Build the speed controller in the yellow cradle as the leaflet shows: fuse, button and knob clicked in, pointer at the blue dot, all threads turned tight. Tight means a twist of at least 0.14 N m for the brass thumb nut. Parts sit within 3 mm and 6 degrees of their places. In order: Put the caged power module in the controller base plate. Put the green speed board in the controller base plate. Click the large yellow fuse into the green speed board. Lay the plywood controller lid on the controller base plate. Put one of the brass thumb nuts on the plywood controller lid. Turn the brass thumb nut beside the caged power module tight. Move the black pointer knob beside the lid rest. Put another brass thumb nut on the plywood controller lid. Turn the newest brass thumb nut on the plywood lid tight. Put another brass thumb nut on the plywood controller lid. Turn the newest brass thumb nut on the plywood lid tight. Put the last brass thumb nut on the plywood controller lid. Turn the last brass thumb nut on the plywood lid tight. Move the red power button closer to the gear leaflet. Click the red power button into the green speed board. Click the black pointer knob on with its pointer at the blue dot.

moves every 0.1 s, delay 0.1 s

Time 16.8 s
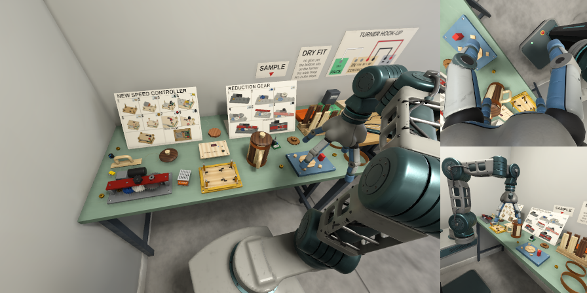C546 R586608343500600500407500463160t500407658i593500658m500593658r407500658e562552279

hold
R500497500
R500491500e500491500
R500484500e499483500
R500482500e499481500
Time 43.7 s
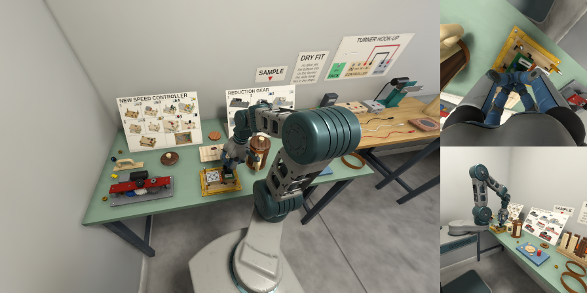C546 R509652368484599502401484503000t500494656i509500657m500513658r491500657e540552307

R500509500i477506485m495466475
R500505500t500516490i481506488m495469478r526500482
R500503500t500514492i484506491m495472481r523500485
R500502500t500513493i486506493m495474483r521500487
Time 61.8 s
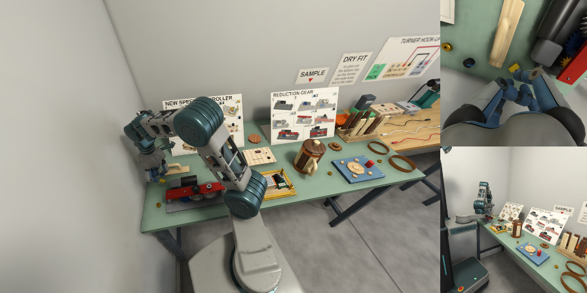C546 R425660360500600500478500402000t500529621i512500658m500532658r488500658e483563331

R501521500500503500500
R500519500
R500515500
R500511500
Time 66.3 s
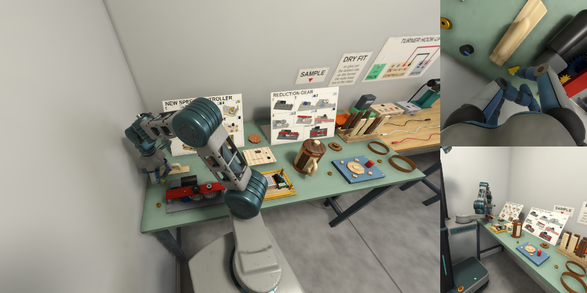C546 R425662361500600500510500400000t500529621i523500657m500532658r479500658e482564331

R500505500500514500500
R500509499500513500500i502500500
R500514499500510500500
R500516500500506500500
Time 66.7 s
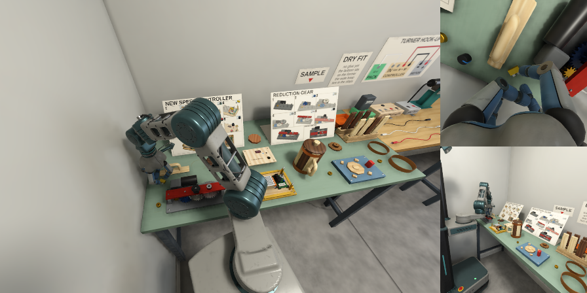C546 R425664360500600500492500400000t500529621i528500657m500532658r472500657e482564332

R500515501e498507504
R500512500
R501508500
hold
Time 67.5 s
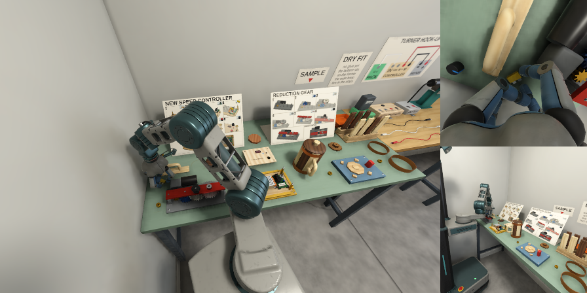C546 R425671360500600500487500401000t500529621i528500657m500532658r472500657e479567333

R500502500498500500500
R500503500498500500500
R500503500498500501500
Ri500500499
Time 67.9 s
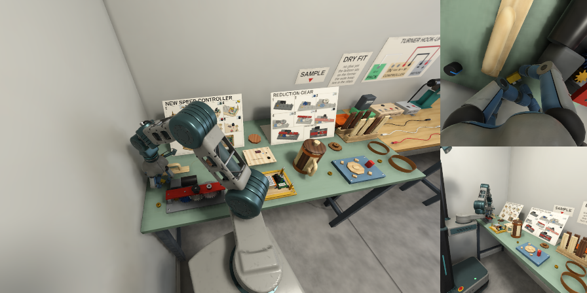C546 R425672360500600498487498401000t500529621i528500658m500532658r472500657e479568334

Ri501500499
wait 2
Ri501500500r502500500
Ri498500500
hold
Rr502500500
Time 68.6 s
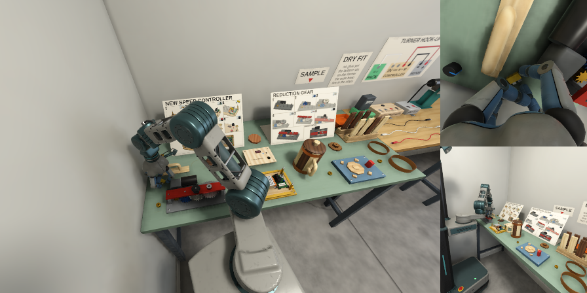C546 R425672360499600497487497401000t500529621i527500657m500532658r473500657e479568335

Rr502500500
Ri499500500r502500500
Rr502500500
Ri499500500r502500500
Ri499500500r502500500
Ri499500500r502500500
Ri499500500r502500500
Rr502500500
Rr502500500
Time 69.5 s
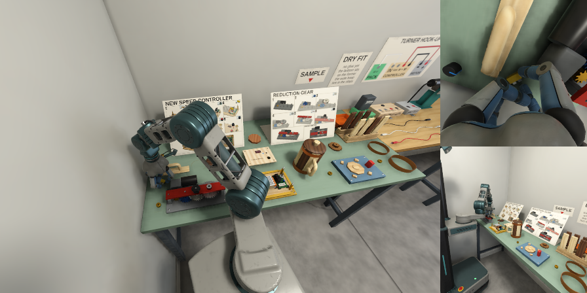C546 R425672360499600497487497401000t500529621i525500657m500532658r477500657e479568335

Ri499500500r502500500
R500500500i498500500r502500500
Rr502500500
Ri498500500r502500500
Ri498500500
Rr502500500
Ri498500500
hold
Ri498500500r503500500
hold
Ri498500500
Ri498500500r503500499
hold
Ri498500500
R500500500
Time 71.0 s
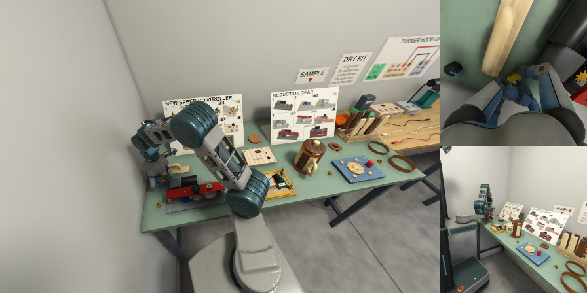C546 R425672360499600497487497401000t500529621i525500659m500532658r479500659e479568335

R500497500
R501493500i498500500
R501489500i497500500
R501485500
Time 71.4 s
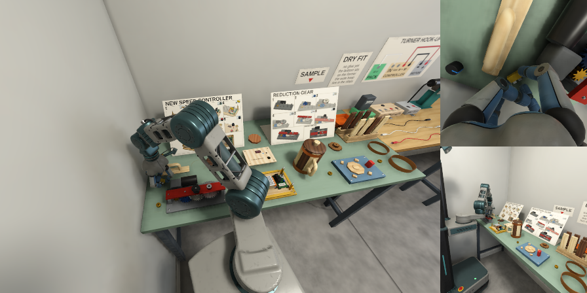C546 R425670360499600497487497401000t500529621i525500660m500532658r480500659e480567334

R501482501i498500500
R501481501
R501482500r501500500
R501484500
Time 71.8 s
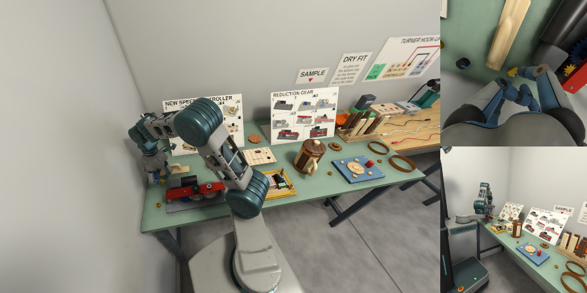C546 R426663361499600497487497401000t500529621i523500659m500532658r482500658e483565333

R501487500
R501491500
hold
hold
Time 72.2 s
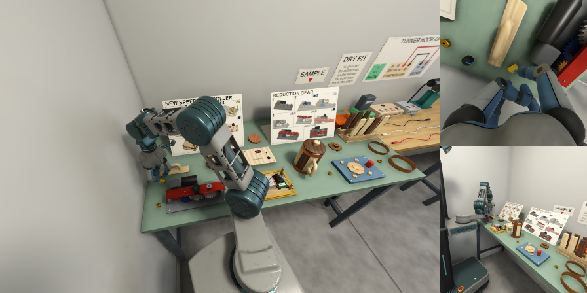C546 R426658361499600497487497401000t500529621i523500660m500532658r482500658e485563332

hold
Ri502500500r498500500
hold
Ri502500500r498500500
Ri502500500r498500500
Ri502500500r498500500
Ri502500500r498500500
Ri502500500r498500500
Ri502500500r498500500
Ri502500500r498500500
Rr498500500
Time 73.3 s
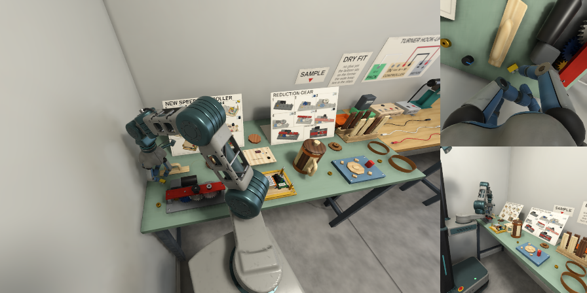C546 R426658361499600497487497401000t500529621i528500660m500532658r478500658e485563332

Ri501500499r498500500
Ri500500499r498500500
R500501500i498500498r497500499
R499504500
R499509500
R499514500r499500500
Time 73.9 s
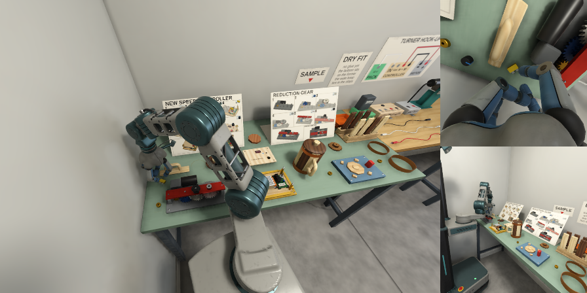C546 R426659361500600497487497401000t500529621i527500658m500532658r474500657e484563332

R499516500
R500516500
R500515500
R500512500
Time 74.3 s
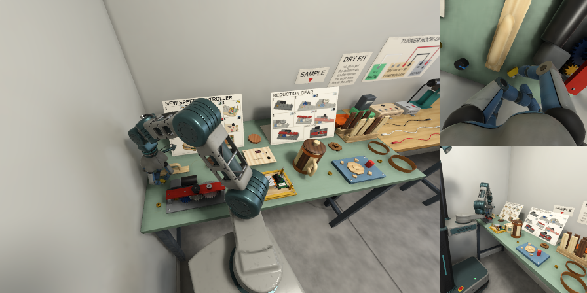C546 R426666361500600497487497401000t500529621i526500657m500532658r474500657e482565333

R500508500
R500504500
hold
hold
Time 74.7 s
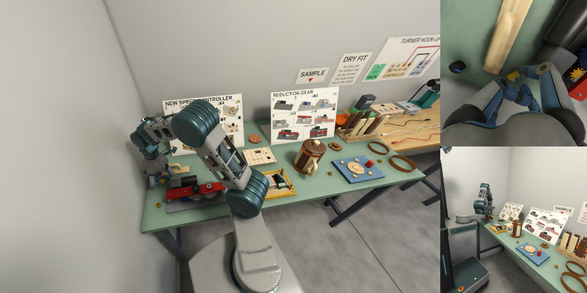C546 R425669361499600497487497401000t500529621i526500657m500532658r474500657e481566334

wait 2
R500504500
R500507500
R500509500
R500507500499499500500
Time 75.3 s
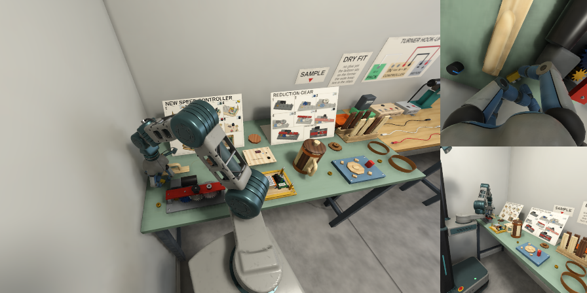C546 R426671361500600497487497401000t500529621i526500657m500532658r474500657e480567334

hold
R500501500500500500500
hold
hold
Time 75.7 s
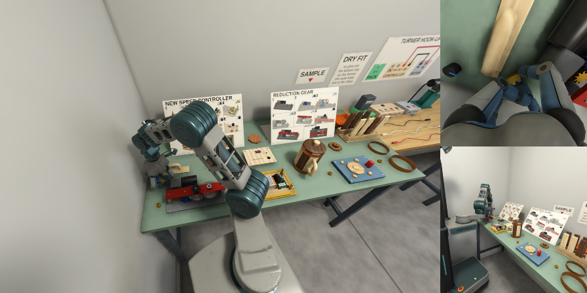C546 R425672361500600496487496401000t500529621i526500657m500532658r474500657e479568335

Ri497500500r503500500
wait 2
Ri497500500r503500500
Ri497500500r503500500
hold
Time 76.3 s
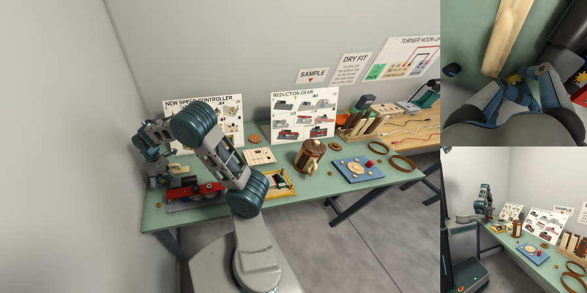C546 R425672361500600496487496401000t500529621i523500658m500532658r477500657e479568335

Ri497500500r503500500
Rr503500500
Ri497500500
Rr503500500
Rr503500500
hold
Ri497500500r503500500
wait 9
R500499500
R500496500
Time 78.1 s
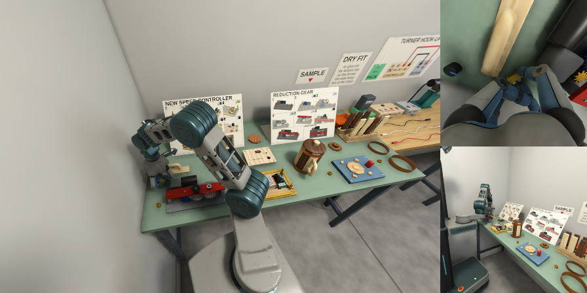C546 R425672361500600496487496401000t500529621i523500660m500532658r478500660e479568335

R501491500
R501487500
R502484500
R501482500i498500500r502500500
